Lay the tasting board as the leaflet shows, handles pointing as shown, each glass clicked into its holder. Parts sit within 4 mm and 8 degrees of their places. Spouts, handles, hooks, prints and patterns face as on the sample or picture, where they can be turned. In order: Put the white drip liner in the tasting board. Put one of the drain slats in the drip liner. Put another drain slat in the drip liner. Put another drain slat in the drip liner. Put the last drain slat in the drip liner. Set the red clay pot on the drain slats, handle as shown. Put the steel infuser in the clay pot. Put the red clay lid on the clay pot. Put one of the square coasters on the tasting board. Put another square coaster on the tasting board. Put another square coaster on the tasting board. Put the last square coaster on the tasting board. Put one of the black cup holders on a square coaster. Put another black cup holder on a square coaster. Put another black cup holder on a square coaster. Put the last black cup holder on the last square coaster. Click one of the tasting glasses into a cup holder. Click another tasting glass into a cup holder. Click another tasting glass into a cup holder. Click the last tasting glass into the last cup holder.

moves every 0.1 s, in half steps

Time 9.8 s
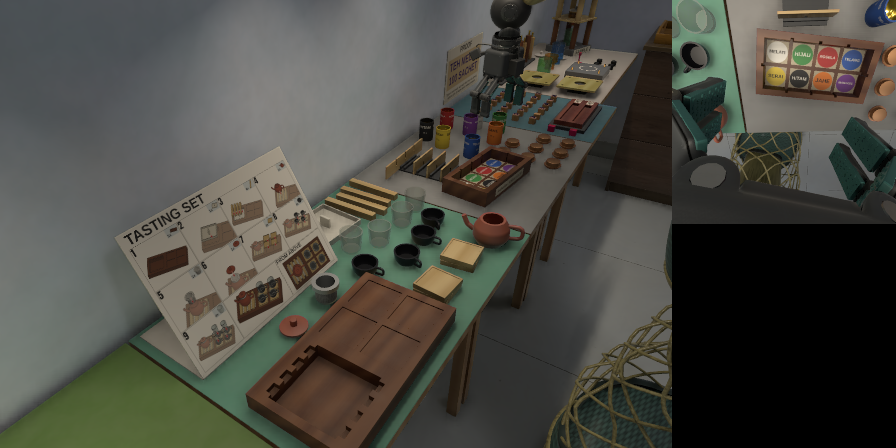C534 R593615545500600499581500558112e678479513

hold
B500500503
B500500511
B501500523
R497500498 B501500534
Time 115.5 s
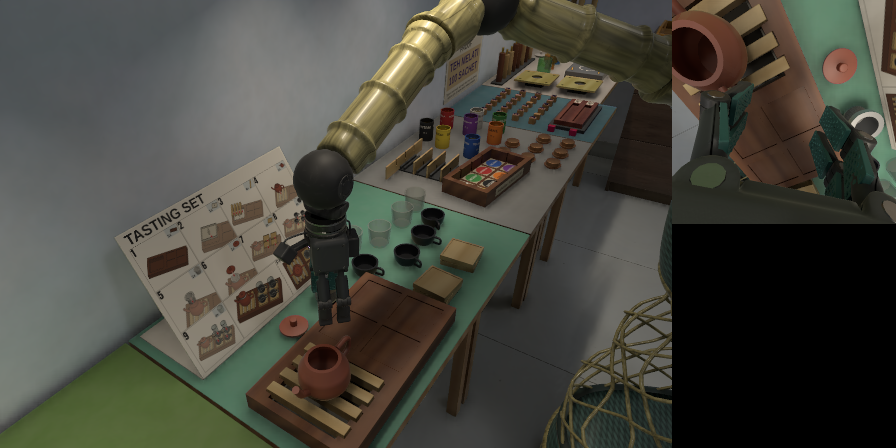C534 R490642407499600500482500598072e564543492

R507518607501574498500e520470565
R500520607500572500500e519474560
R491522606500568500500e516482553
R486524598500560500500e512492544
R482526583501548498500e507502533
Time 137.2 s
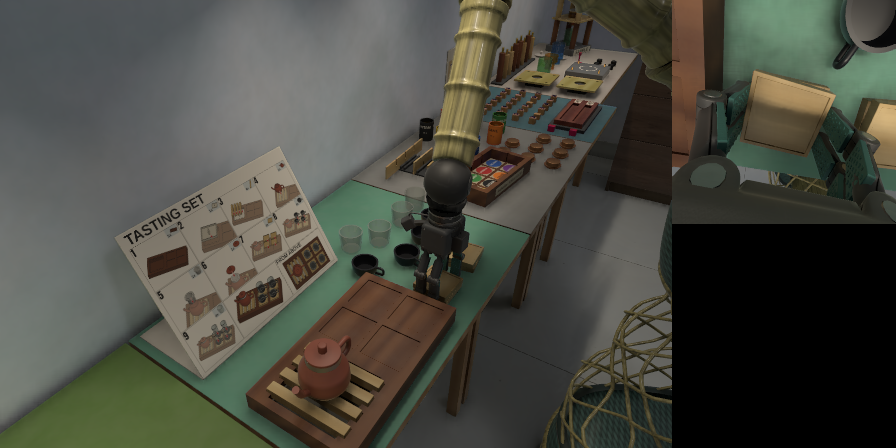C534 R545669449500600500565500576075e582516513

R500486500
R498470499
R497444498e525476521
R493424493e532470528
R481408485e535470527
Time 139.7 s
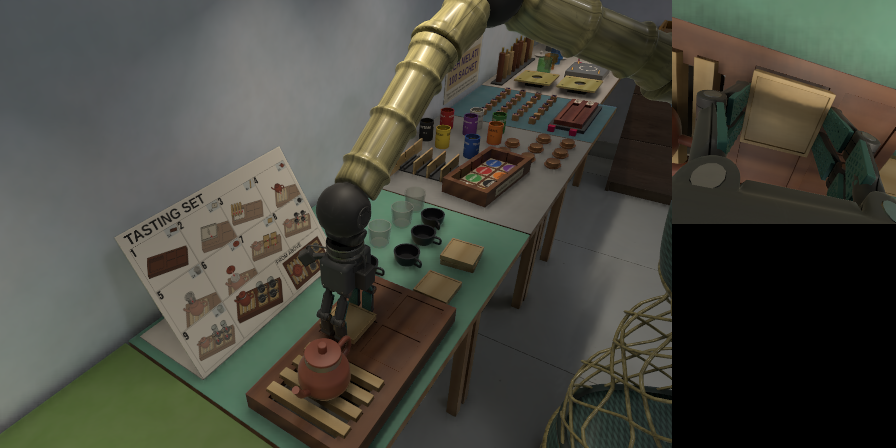C534 R497661415500600500558500582075e565539490

hold
hold
R498502499
R498506499
R500508500
R500508500
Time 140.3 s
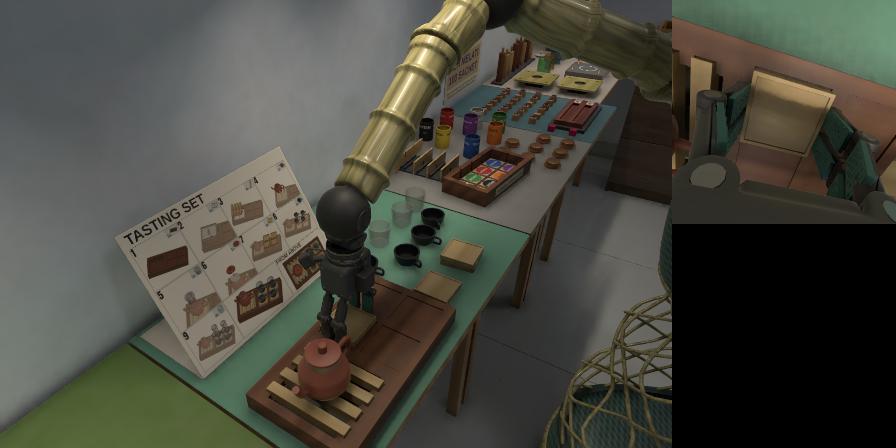C534 R497662415501600500558500582075e565540490

R500508500
R500506500
R500504500
hold
hold
R500500500500500500510
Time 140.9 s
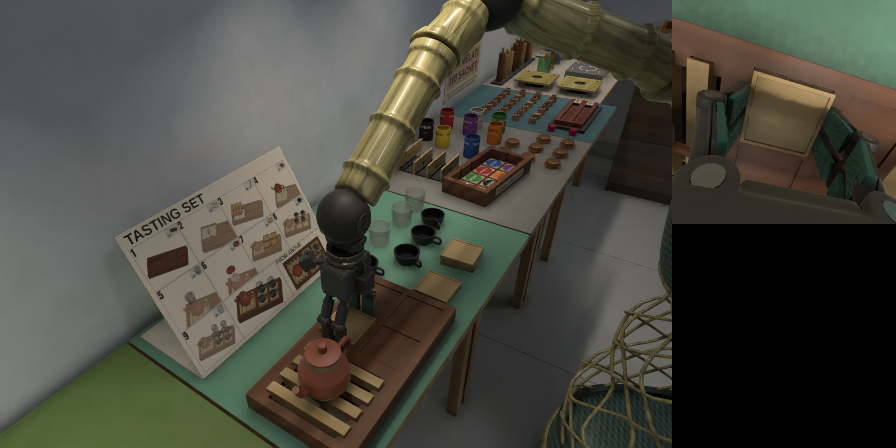C534 R497663415500600500558500582075e565541490

R501500498500500500507
hold
hold
R500496500
R500482500
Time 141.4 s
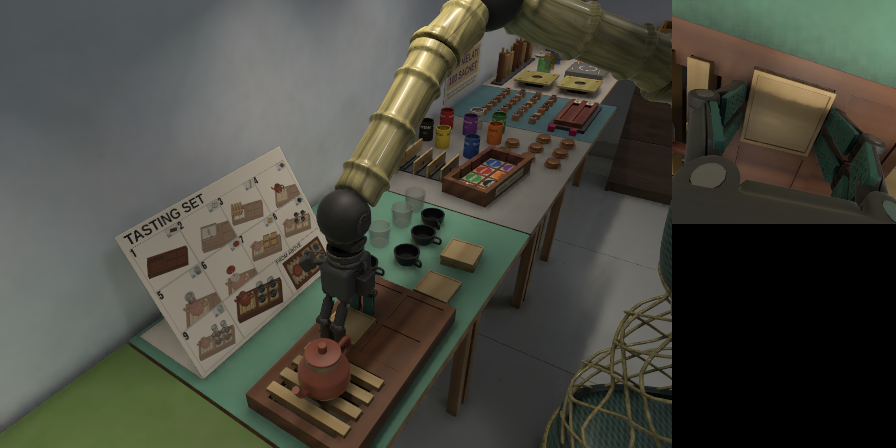C534 R497663415501600500558500582082e565541490

R502462501e510480511
R506436506e517464518
R513416513500500500508e527446525
R534408529e538432544
R557416549500498500500e548426562
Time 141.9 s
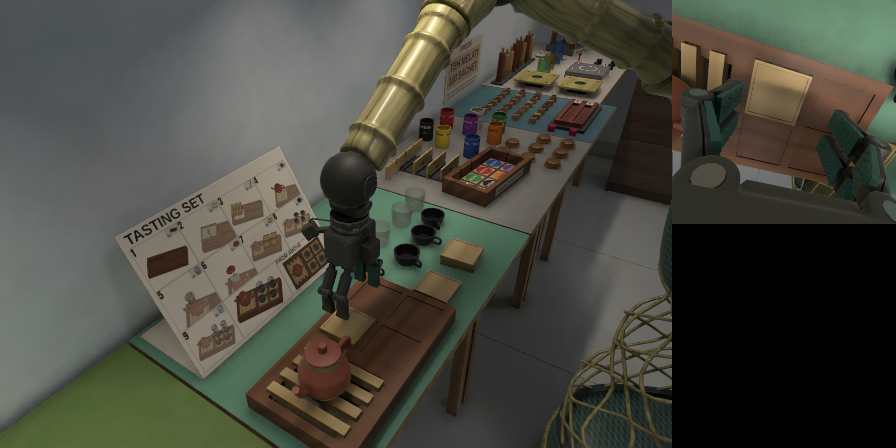C534 R501646418500600500558500582091e571529496

R579448570e554430575
R592484583e550444580
R597514586501498498500e548458581
R598528587501496498500e545468574
R598534587e544474569
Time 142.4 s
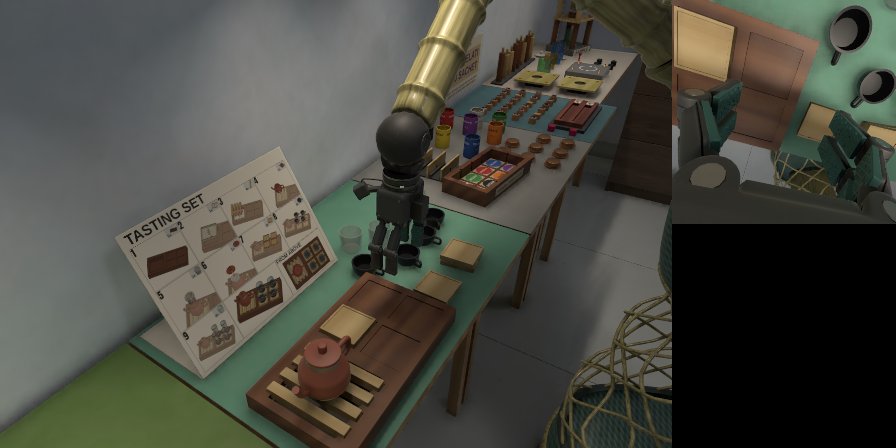C534 R524642439499600500556501583090e584514516

R597534586501498498500e543476566
R597536586501498498500e544480562
R595536585501498498500e544482557
R593536581501498498500e540484552
R588536578501498498500
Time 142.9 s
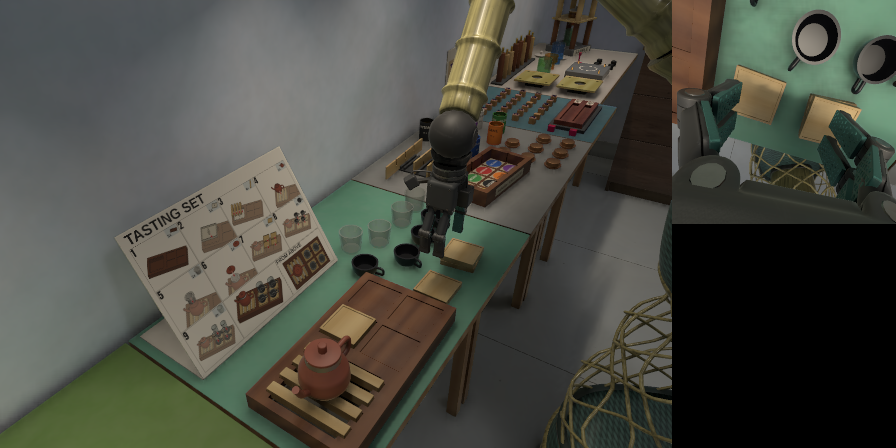C534 R549652462499600500554501584091e596508533

R576538566
R559538552e515500524
R535534530501498498500e500508512
R516528513
R502516501501500498500
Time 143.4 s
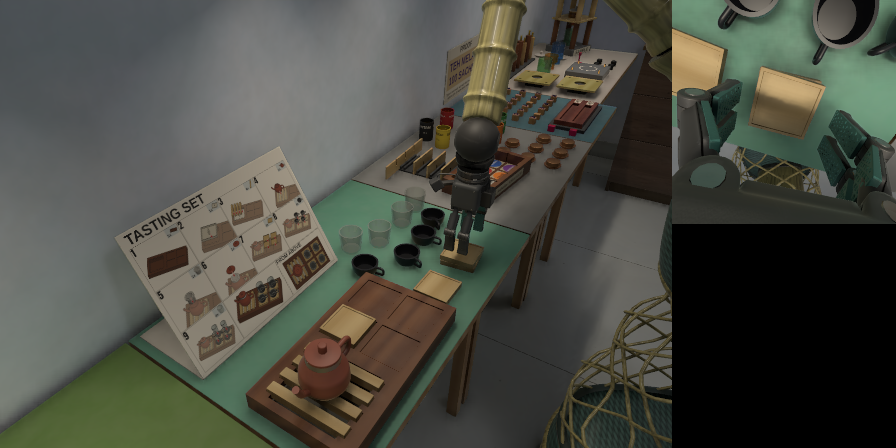C534 R562661474499600499553501585091e600508537

hold
hold
hold
R500514500
R500528500
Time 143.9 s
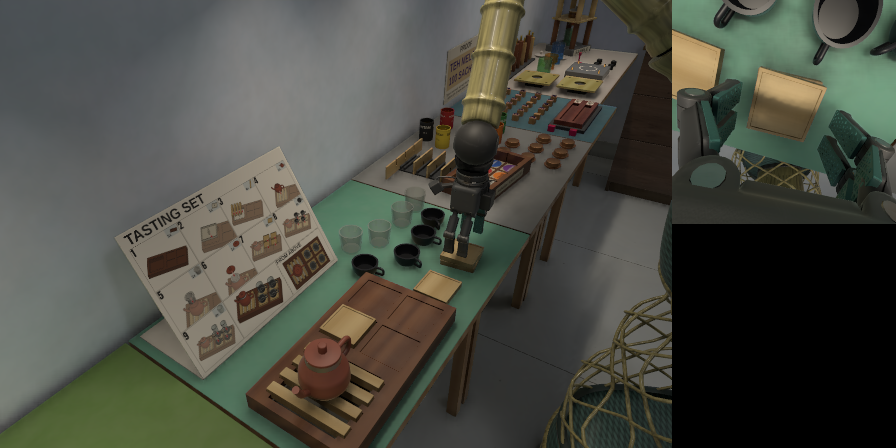C534 R562663474500600500553500585091e598509536

R499532502
R500526500
R502516501e488512497
R500508500
hold
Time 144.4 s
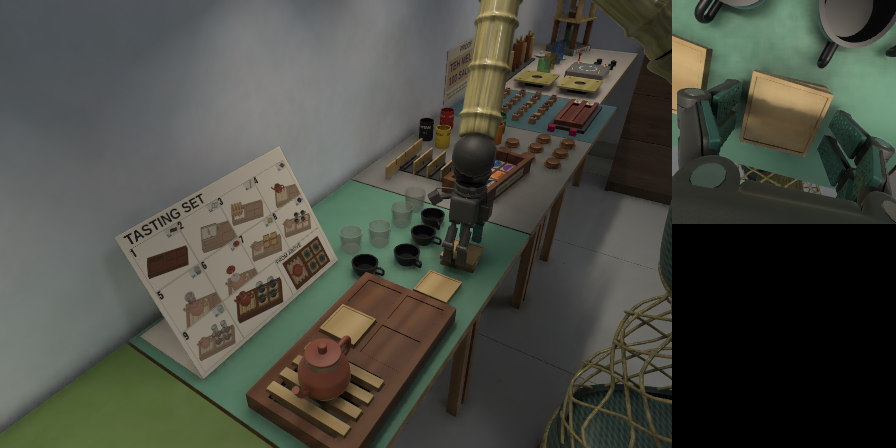C534 R562669474500600500553500585091e594512534

hold
R501500498500500500481
hold
hold
hold
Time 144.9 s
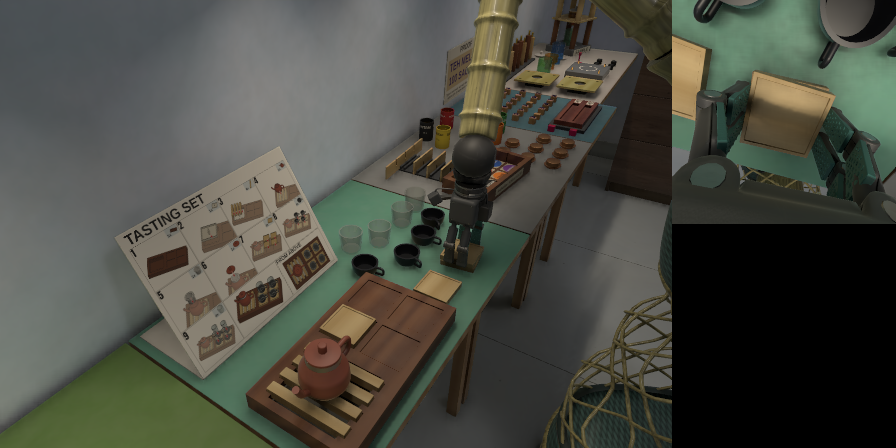C534 R562669474500600500553500585075e594512534

hold
hold
R498484499500500500494
R495468492
R482458472
R464456446e498494484
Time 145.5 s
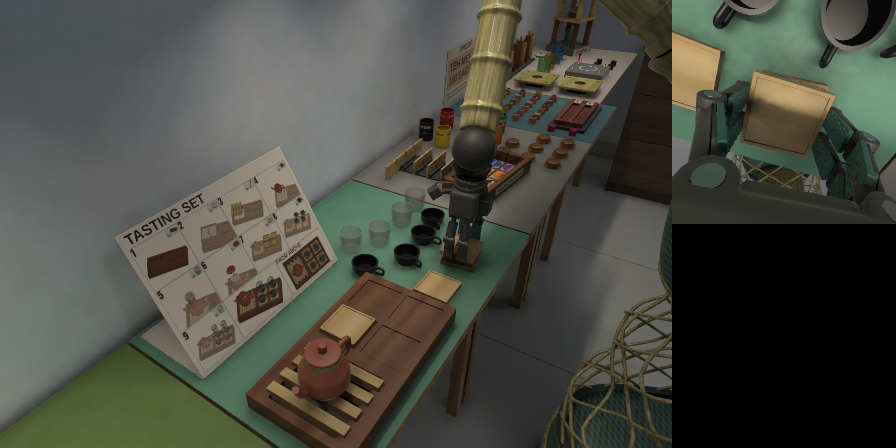C534 R562665473500600500553500585075e596509534

R448456421500502500500e483500468
R440460409e473504454
R435464401500502500500e466508442
R435466398499502502500e465512439
R433466397499502502500e465512437
